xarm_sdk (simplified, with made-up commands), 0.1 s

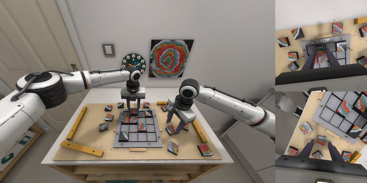R 438 -194 905, 0 0 -100, 93 38 0, 62. L 547 25 912, 0 1 -100, 0 -100 -1, 45. Base. Head 0 38. Camera 157 0 1369, 79 0 -61, 0 -100 0
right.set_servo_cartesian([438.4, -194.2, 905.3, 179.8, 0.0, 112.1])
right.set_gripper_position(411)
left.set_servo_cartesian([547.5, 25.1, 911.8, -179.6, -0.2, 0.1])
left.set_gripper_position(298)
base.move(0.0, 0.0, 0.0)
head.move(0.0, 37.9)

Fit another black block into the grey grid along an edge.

right.set_servo_cartesian([437.5, -194.0, 905.5, 179.9, 0.0, 112.1])
left.set_servo_cartesian([547.8, 25.4, 912.2, -179.7, 0.0, 0.4])
left.set_gripper_position(245)
head.move(-0.1, 38.0)
